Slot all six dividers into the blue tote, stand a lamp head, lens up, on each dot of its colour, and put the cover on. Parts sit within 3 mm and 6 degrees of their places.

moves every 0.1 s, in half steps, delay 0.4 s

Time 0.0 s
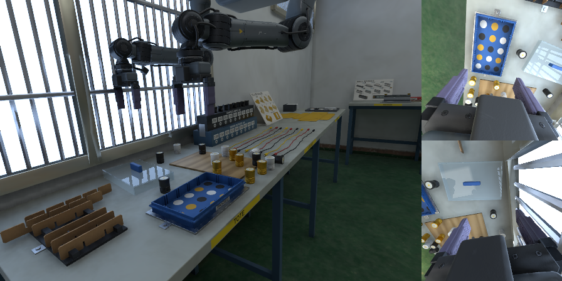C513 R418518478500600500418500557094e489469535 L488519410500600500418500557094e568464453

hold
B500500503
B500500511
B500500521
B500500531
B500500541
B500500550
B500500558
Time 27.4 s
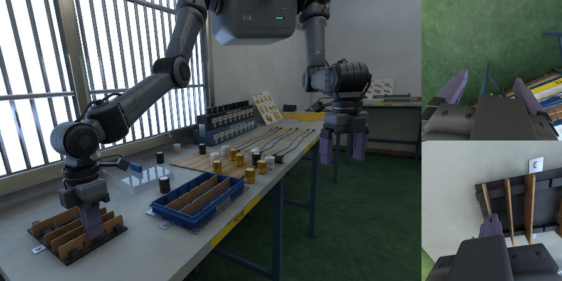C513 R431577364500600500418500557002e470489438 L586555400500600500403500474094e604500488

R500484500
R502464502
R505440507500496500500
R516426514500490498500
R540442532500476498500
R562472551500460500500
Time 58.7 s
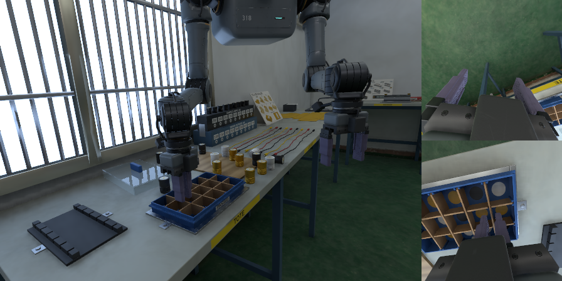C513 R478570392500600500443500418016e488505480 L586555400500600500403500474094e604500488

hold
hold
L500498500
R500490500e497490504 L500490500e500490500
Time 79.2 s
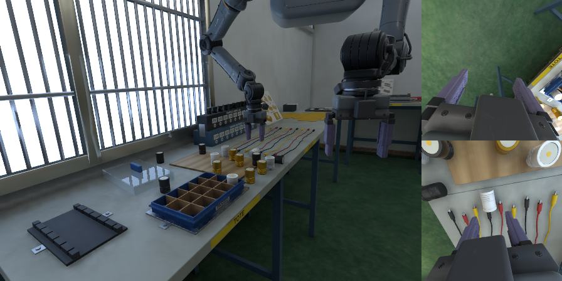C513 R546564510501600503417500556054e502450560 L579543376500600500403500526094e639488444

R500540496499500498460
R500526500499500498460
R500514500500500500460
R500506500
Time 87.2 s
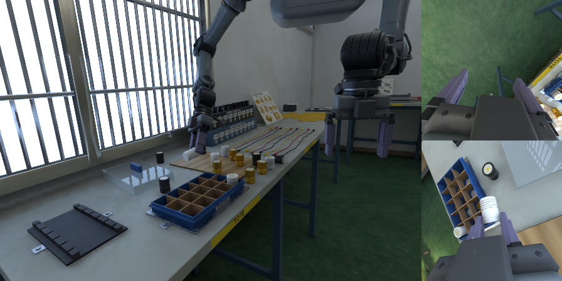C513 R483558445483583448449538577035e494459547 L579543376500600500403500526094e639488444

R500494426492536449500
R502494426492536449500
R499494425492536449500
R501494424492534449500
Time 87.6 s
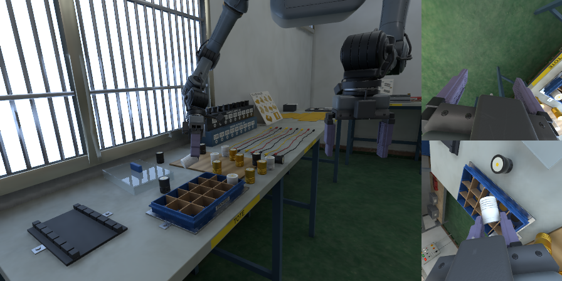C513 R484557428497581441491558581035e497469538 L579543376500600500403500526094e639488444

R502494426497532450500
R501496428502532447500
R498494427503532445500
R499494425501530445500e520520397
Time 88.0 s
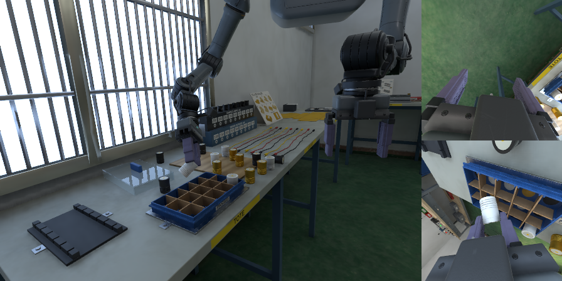C513 R484556411511576435536558573035e500479523 L579543376500600500403500526094e639488444

R498496427503528449500e532518388
R503500434504526451500e527506392
R502508452503520464500e513496417
R501514471502512480500e506492446
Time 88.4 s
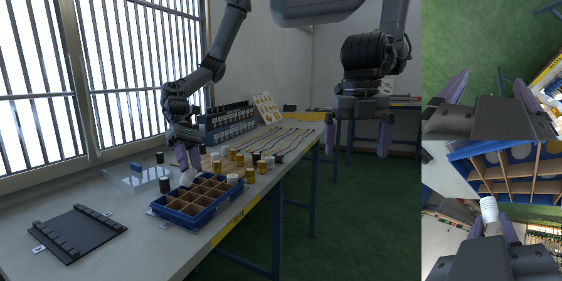C513 R484555395524568431573534559035e502484505 L579543376500600500403500526094e639488444

R500512489501506491500e502496473
hold
hold
hold
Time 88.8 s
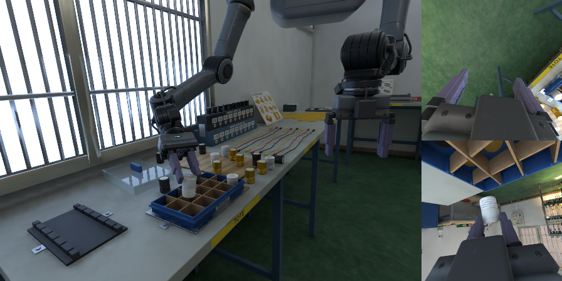C513 R485555380533560427590504544035e507485482 L579542376500600500403500526094e639488444

hold
hold
R498514501
R498528501
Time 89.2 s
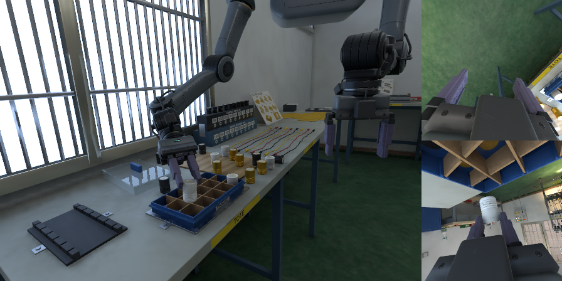C513 R485556379534558426591500542035e508485479 L579543376500600500403500526094e639488444

R498544501
R499554498
R499546498
R501532497500500500510
R507522495502498499500
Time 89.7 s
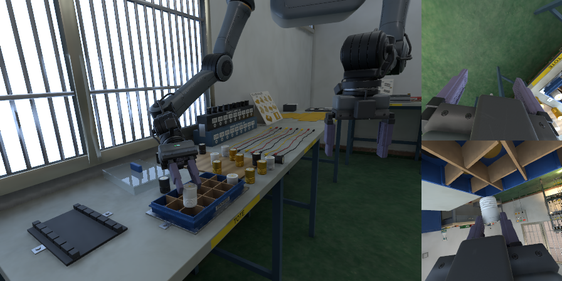C513 R485561379534558426591500542035e506484477 L579543376500600500403500526094e639488444

R500512500
R495506504
R496506506500500500500e495494493
Re498492494
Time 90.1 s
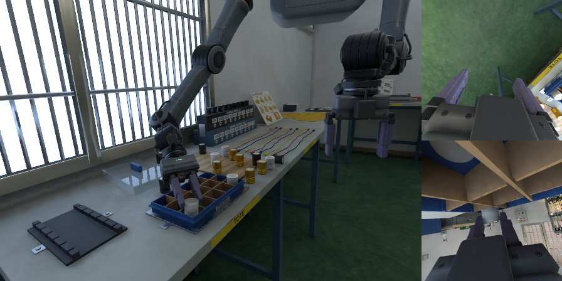C513 R485570379534558426591500542035e499477467 L579543376500600500403500526094e639488444

hold
hold
hold
hold
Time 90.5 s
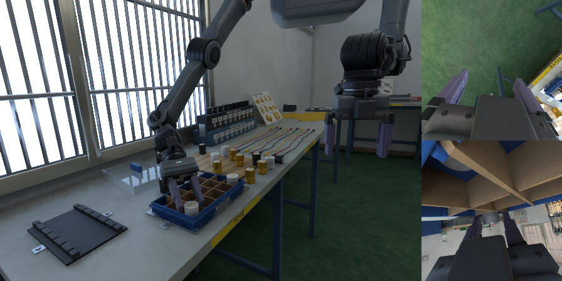C513 R484571379534559426591500542045e495473462 L579543376500600500403500526094e639489444

hold
R497500499500500500460
R497500499500500500460
R497500499500500500460
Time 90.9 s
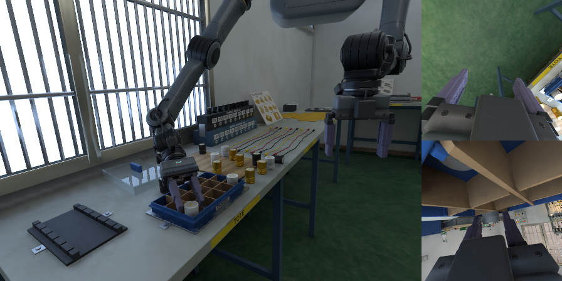C513 R484571379534558426591500542045e495472462 L579543376500600500403500526094e639488444

hold
R499500498500500500465
hold
hold
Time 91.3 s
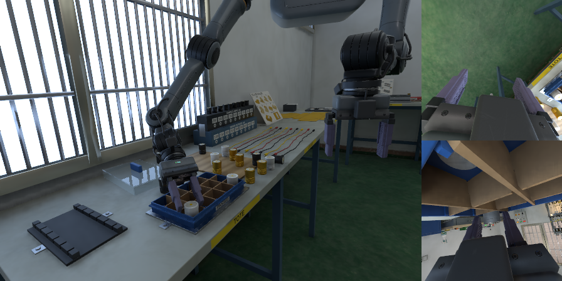C513 R484571379534559426591500542039e495472461 L579543376500600500403500526094e639488444

hold
hold
hold
R500498500e502508514
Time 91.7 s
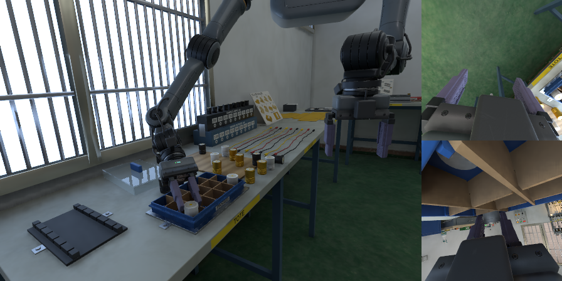C513 R484571379534559426591500542034e495472461 L579543376500600500403500526094e639488444

R501496502e502514521
R500498504e503512518
R500500506500500500510e502510514
R498500505e500502504
R500502504e498496494
Re498496494
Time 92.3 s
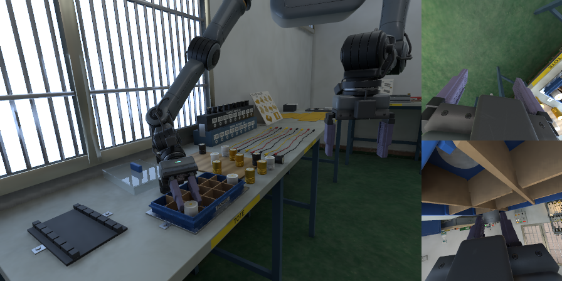C513 R484571379534559426591500542034e495473463 L579543376500600500403500526094e639488444

Re497500497
Re498500501
Re498500501
Re498500501
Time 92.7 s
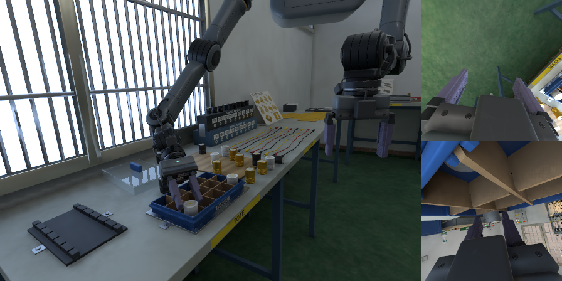C513 R484571380534559426591500542044e496474465 L579543376500600500403500526094e639488444

Re500500500
Re499500498
Re499500498
Re500502500
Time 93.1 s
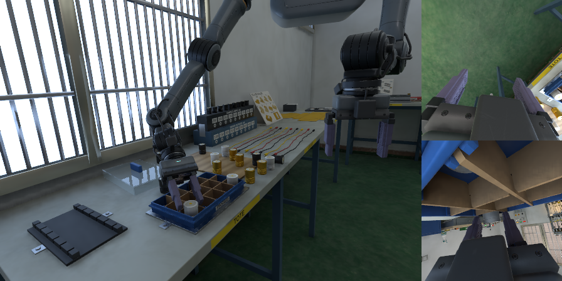C513 R484571380534559426591500542044e496473464 L579543376500600500403500526094e639488444

Re498500501
Re498500501
Re498500501
Re500500500
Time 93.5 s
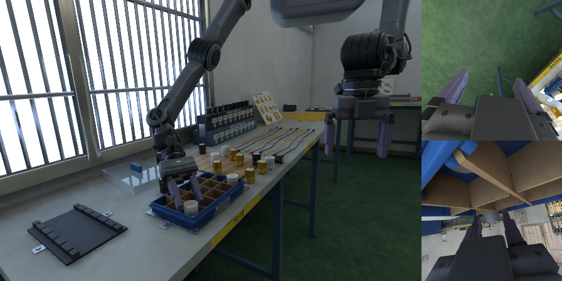C513 R484571380534559426591500542044e496473464 L579543376500600500403500526094e639488444

Re500502500
Re497502499
R502498499
R501484497
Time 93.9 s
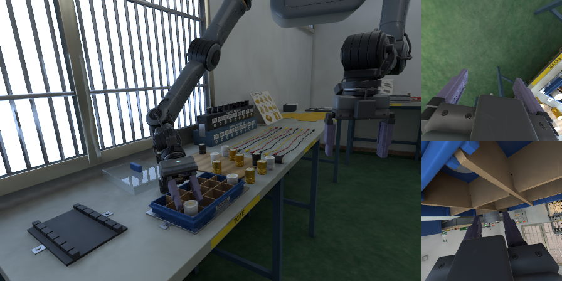C513 R484571380534559426591500542044e496473464 L579543376500600500403500526094e639488444

R503472501500500500510
R508466514502498504500e543542562
R517464521505498507500e558544563
R524466527507498508500e562538557
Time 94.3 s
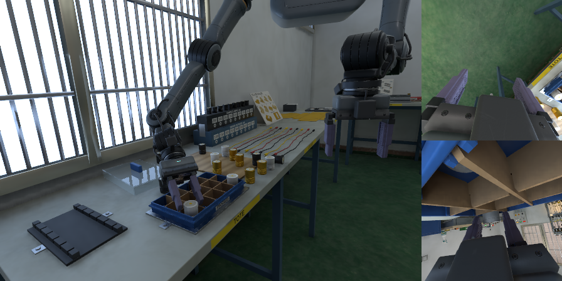C513 R484571380534559426591500542044e496475466 L579543376500600500403500526094e639488444

R535476538512496513500e568536556
R554494558517492521500e589534565
R571506573521492526500e605528567
R575508577523492525500e604518568
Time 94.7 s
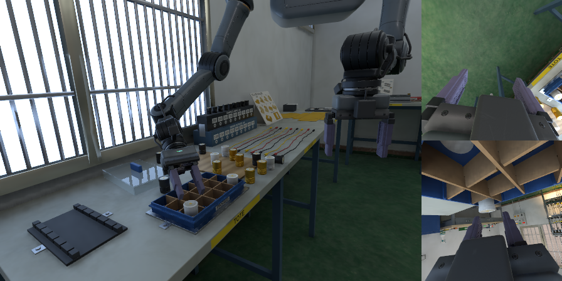C513 R486564382533561428590502543044e506484480 L579542376500600500403500526094e639488444

R571506577523492525500
R569504578524490527500
R571504577524490527500
R570504575524490527500
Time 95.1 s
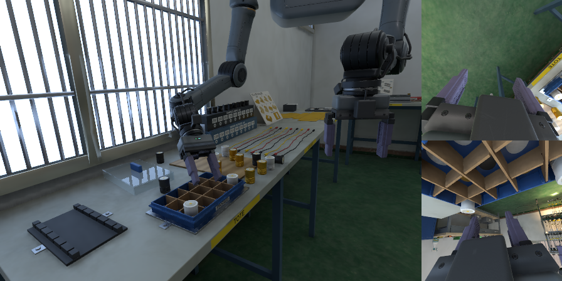C513 R497562395526574438587509548054e525491494 L579543376500600500403500526094e639488444

R570504575523492525500e509474596
R570504575523492525500e472470594
R571504577525490524500e438470575
R573504578528490521500e408476544
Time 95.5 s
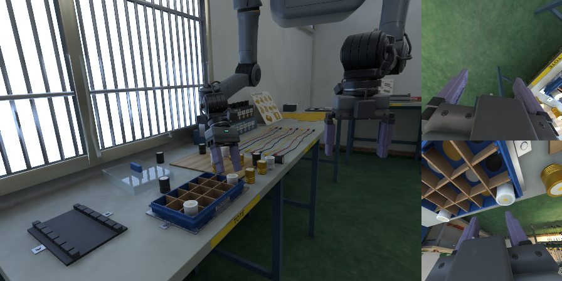C513 R513563413513588455581517556054e541491513 L579543376500600500403500526094e639488444

R570504575527490519500e398484509
R564502571527490517500e408494477
R564502567526492515500e415504446
R563502563523492514500e416508418
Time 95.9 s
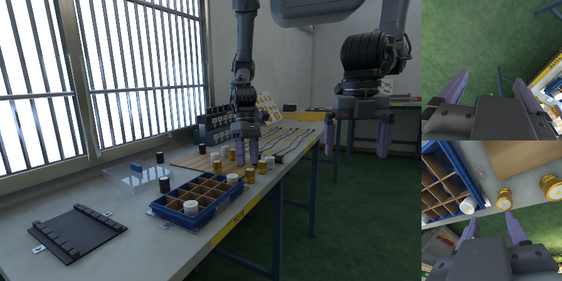C513 R529563430498596473573521566054e536485532 L579543376500600500403500526094e639488444

R557502561523492514500
R557502565526492515500
R566500572529490518500
R572500574529490518500
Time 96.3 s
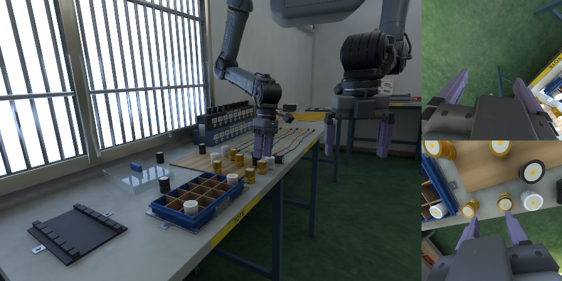C513 R543564447486599492565516575054e515483528 L579543376500600500403500526094e639488444

R571498573529490518500
R562496561524492516500
R546496537515494511500
R527498519510496504500
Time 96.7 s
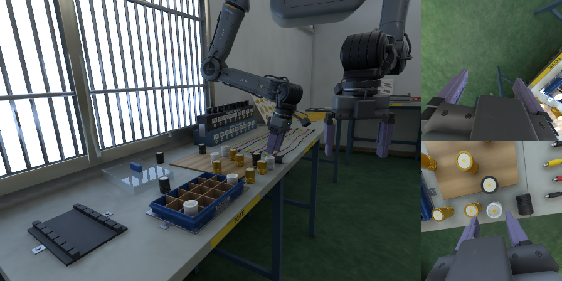C513 R556564463473596509557509581054e504485504 L579543376500600500403500526094e639488444

hold
hold
hold
R502500499
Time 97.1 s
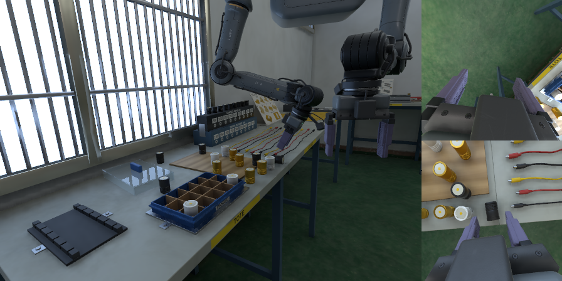C513 R568564477460589522551501586054e513489495 L579543376500600500403500526094e639488444

hold
R503500501
hold
R502500499
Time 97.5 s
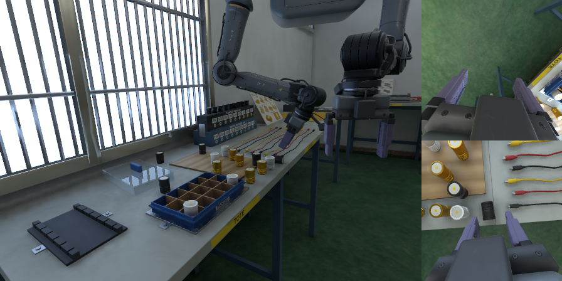C513 R569564478459588524551500586054e515489495 L579543376500600500403500526094e639488444

hold
hold
R498512496
R495526493500502500500
R493542488
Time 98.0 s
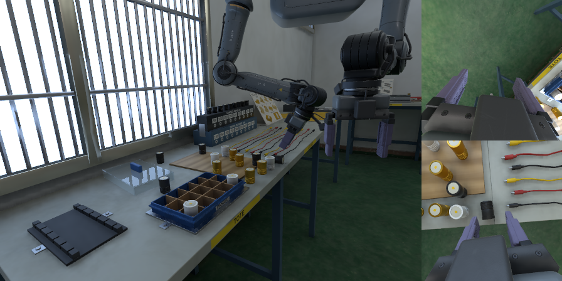C513 R570564478460588524551499586054e515489495 L579543376500600500403500526094e639488444

R492556486498502501500
R494554492
R499544498500500500460
R500530500500500500460
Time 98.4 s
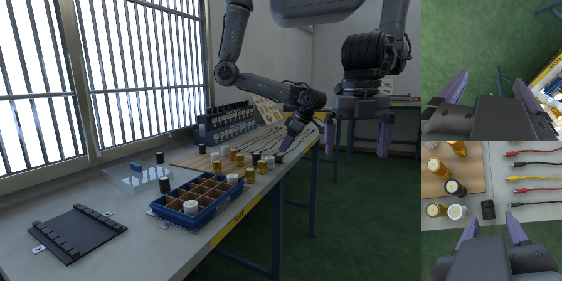C513 R569568477460588525551499586054e517490496 L579543376500600500403500526094e639488444

R499516498500500500460
R499506498
R500502500
R501500502500500500461
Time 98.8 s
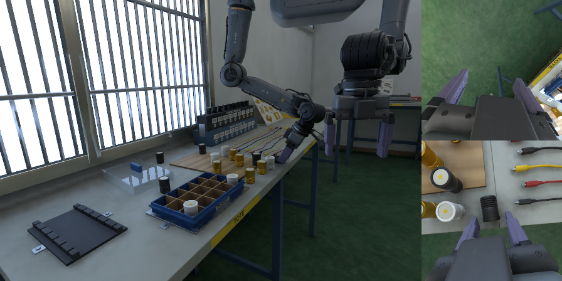C513 R568579476459588525552500585054e524491501 L579543376500600500403500526094e639488444

hold
hold
hold
hold
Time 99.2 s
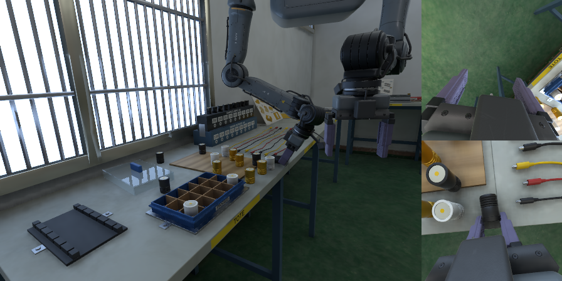C513 R568580475459588525552500585034e525491501 L579543376500600500403500526094e639488444

hold
hold
hold
R497500499
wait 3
R500482500
R500462500
R499434498
R496412495502496499500
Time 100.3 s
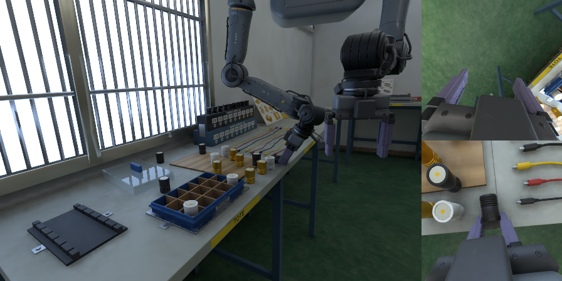C513 R568580475459588525552500585034e525491502 L579543376500600500403500526094e639488444

R479422481510476498500
R461446464518456497500e460486477
R455472454521446498500e471488488
R454490452523442497500
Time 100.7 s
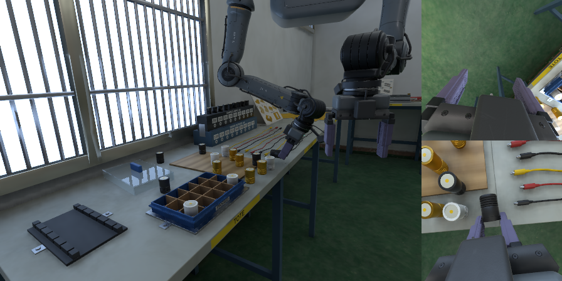C513 R568571475460588525552500585034e519490498 L579543376500600500403500526094e639488444

R453496450524440496500
R451496449524442496500
R451496449525444498500
R453498450528444499500
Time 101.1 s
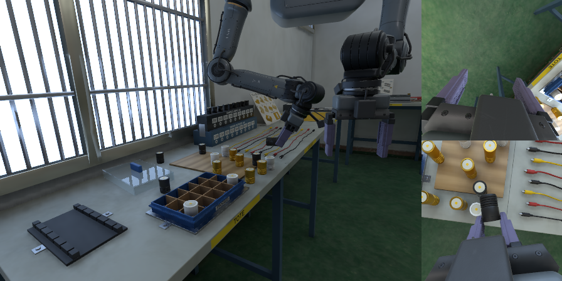C513 R561559468454586522525489596034e510487492 L579543376500600500403500526094e639488444

R453498450529442501500
R453496450529442501500
R452496451531444502500
R452496453532446504500
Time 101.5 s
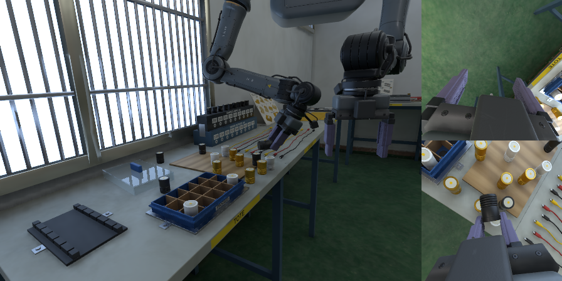C513 R550558457448584517481470593034e506485491 L579543376500600500403500526094e639488444

R454496452532446504500
R453496450534448503500
R453496450535448505500
R453496450535448507500
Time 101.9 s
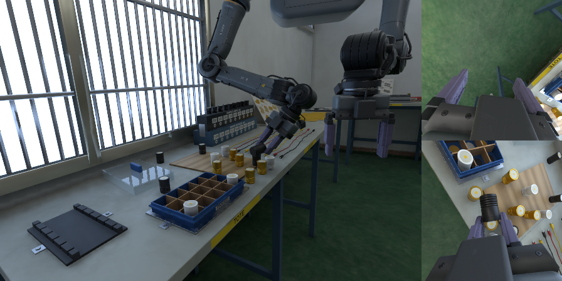C513 R540557445440580511445450567034e503484488 L579543376500600500403500526094e639488444

R453496450538450508500
R453496450540450507500
R453496450538450508500
R453496450539452510500
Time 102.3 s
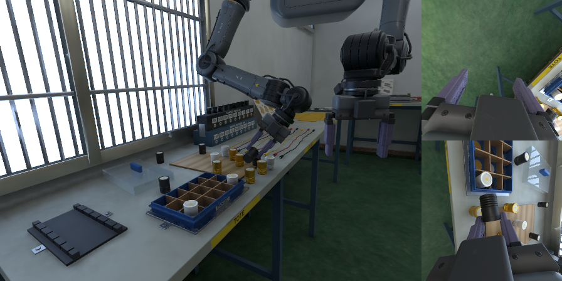C513 R530557434434575505428435525034e501482485 L579543376500600500403500526094e639488444

R453496450541454511500
R454496452541454511500
R454494452542456513500
R453494450545456514500
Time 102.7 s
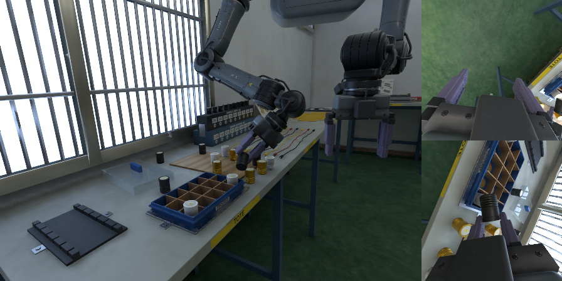C513 R519556423428570500432430477034e499481480 L579543376500600500403500526094e639488444

R455496449544456512500
R454496452544458512500
R454496452545460516500
R456494451546462518500
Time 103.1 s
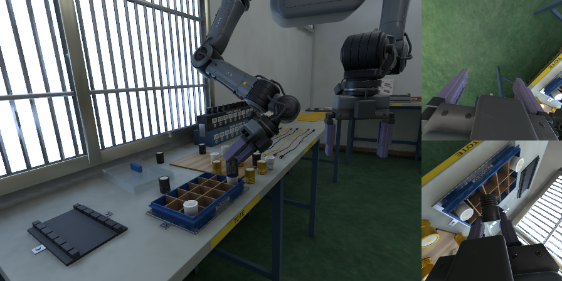C513 R509555412423563495455440434034e498478473 L579543376500600500403500526094e639488444

R456496451545464516500
R458500455543466515500
R469506467532474510500
R483512481520484507500
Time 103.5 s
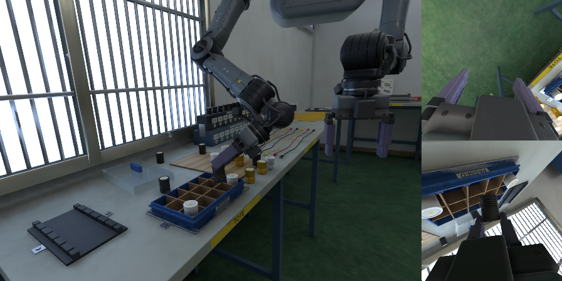C513 R498554401418556490487465407034e499474463 L579543376500600500403500526094e639488444

R492510492
R499504498502498499500
hold
hold
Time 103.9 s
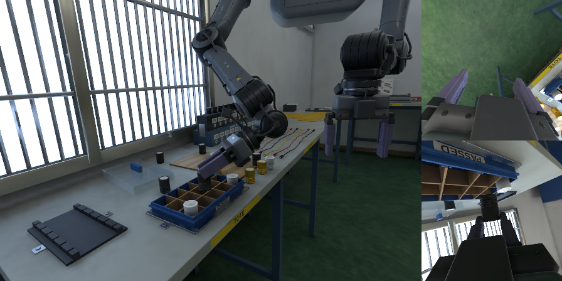C513 R490554391415550486514496401034e501469452 L579543376500600500403500526094e639488444

R499512498
R499528498
R500544500
R501554502
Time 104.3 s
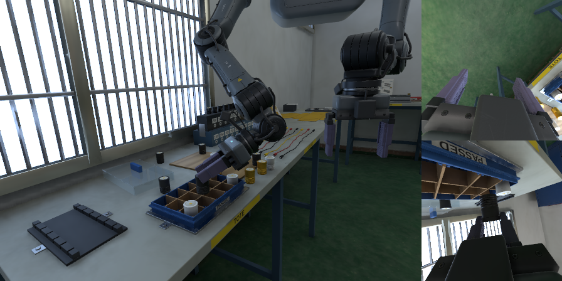C513 R489555390415550485517500401034e502468450 L579543376500600500403500526094e639488444

R502546499
R502532499500498500510
R500520500
R500512500
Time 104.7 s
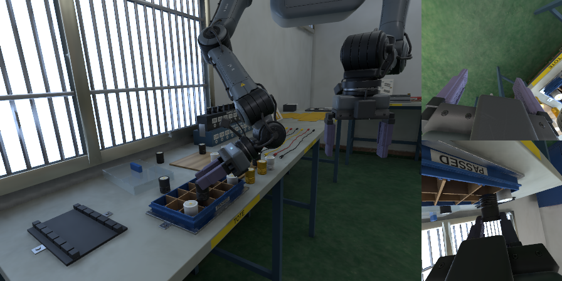C513 R488561390414550486517500401034e507469448 L579543376500600500403500526094e639488444

R502506499
hold
hold
hold
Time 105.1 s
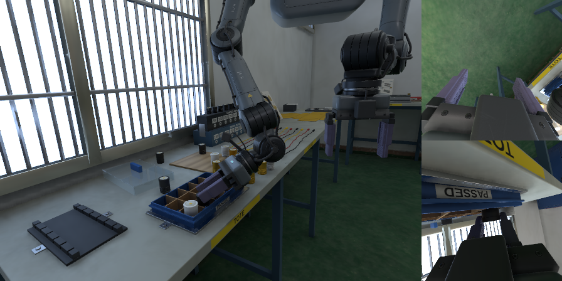C513 R488569390414549485517500401034e515471446 L579543376500600500403500526094e639488444

hold
hold
R498484501
R499466503499502498510
R493448514496506495500
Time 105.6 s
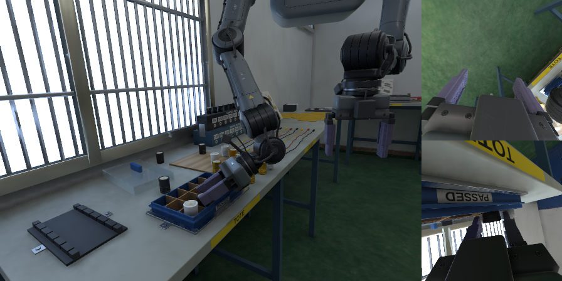C513 R489570389414550485517500402044e515471445 L579543376500600500403500526094e639488444

R484438530487512490500
R471458555475520482500
R460488577466528475500
R458504588463532472500
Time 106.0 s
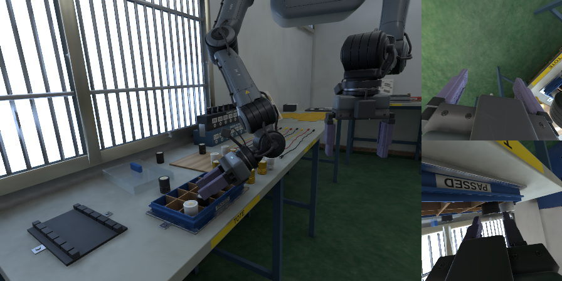C513 R489565390415551485516499401044e511470446 L579543376500600500403500526094e639488444

R458506588463534472500
R460506586464534471500
R460506586467536472500
R460506588470538474500
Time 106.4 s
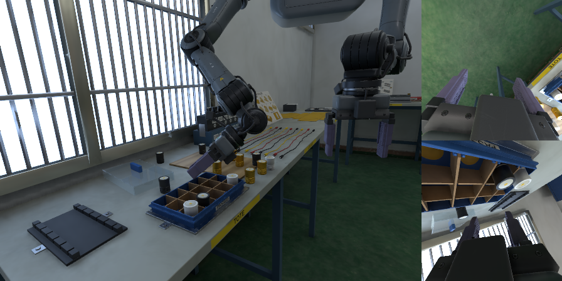C513 R482558404422561488498478403054e490468462 L579543376500600500403500526094e639488444

R462506587472540473500
R460504586473542472500
R460504586473542472500e465446573
R461506585474542474500
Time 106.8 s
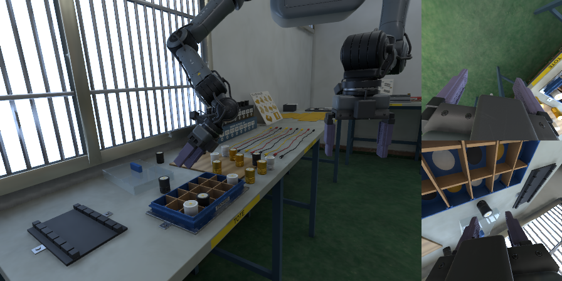C513 R473559423433574490465457417054e475462483 L579543376500600500403500526094e639488444

R462504587478544472500
R463504589480548473500
R460504588483548475500
R461504585485548474500
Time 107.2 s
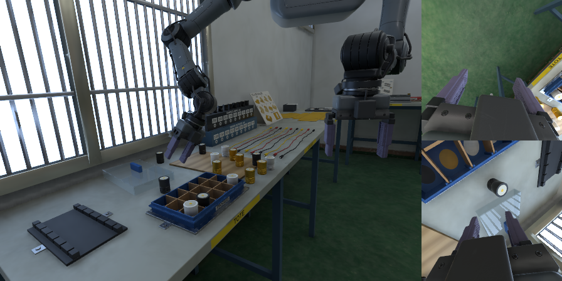C513 R463560442448585492432453443054e467453501 L579543376500600500403500526094e639488444

R461502585485548474500
R462504587488550475500
R462504587492550475500
R462502587495552476500
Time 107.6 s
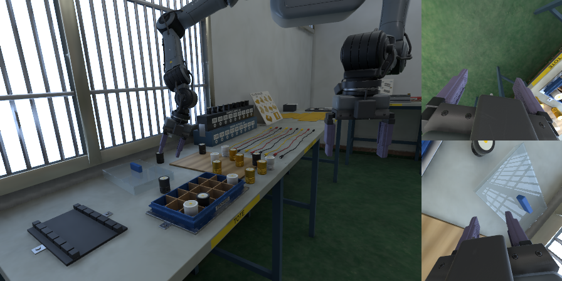C513 R455561461464593495409464479054e461439512 L579543376500600500403500526094e639488444

R462502587496552476500
R465504584497550477500
R468504576498546479500
R477510555498534484500
